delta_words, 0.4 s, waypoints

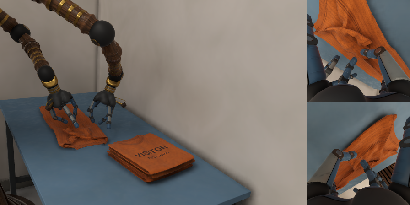R -273 620 1583, -32 93 -20, -78 -38 -49, 22, tips 0 -21 178, 146 0 158, 0 21 178, -146 0 158. L -416 603 1537, 34 91 22, -77 41 -49, 22, tips 0 21 179, 146 0 157, 0 -21 179, -146 0 158. Base. Camera 1489, 2 30 96, 100 -7 0

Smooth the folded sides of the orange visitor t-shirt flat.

R left 2 down 17 near 4 tipnear 1 tipleft 1t500500500i500500500m500499500r500500500 L right 30 down 9 away 6 tipaway 1 tipright 2 close 1t500500500i500500500m500500500r500500500 B500500500
